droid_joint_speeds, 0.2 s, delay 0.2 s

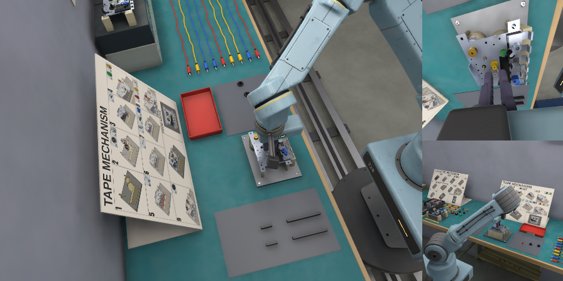R joints -114 -50 -103 116 -77 75 106, 481 -110 73, 0 0 -100, -100 -2 0, 10. Torso joints 380. Camera 622 276 791, 0 -52 -85, -97 19 -12

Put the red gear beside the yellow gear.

[0.29, -0.06, 0.03, -0.13, -0.07, 0.14, -1.39, 0.80, 0.000]
